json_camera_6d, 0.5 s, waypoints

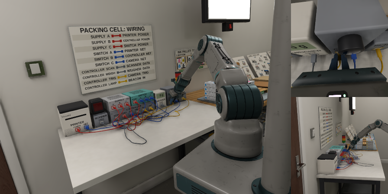R 203 35 1314, -23 67 71, 85 -21 48, 11. Base. Camera 415, -10 -96 -25
{"arm": {"position": [0.203, 0.035, 1.314], "rotation": [-0.468, -0.712, 0.523, 0.854, -0.212, 0.475], "gripper": 0.011}, "base": [0.000, 0.000, 0.000]}

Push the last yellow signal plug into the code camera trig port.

{"arm": {"position": [0.204, 0.036, 1.313], "rotation": [-0.472, -0.712, 0.520, 0.850, -0.212, 0.483], "gripper": 0.022}, "base": [0.000, 0.000, 0.001]}
